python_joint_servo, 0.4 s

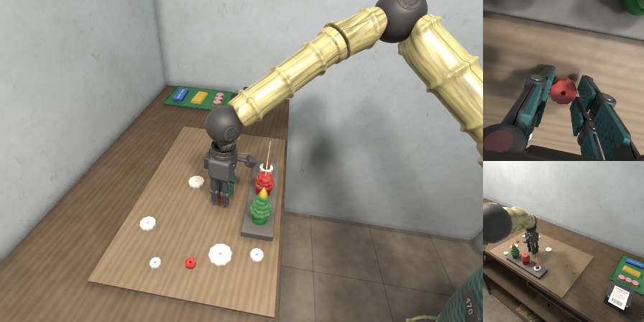R joints 126 24 45 99 -58 -61 44, 766 -92 48, 1 0 -100, -15 99 0, 31. Torso joints 543. Camera 519 374 607, 30 -71 -64, -90 -43 5
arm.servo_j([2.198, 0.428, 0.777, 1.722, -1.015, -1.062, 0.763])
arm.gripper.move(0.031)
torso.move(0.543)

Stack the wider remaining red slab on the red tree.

arm.servo_j([2.312, 0.503, 0.817, 1.767, -0.966, -1.177, 0.682])
arm.gripper.move(0.024)
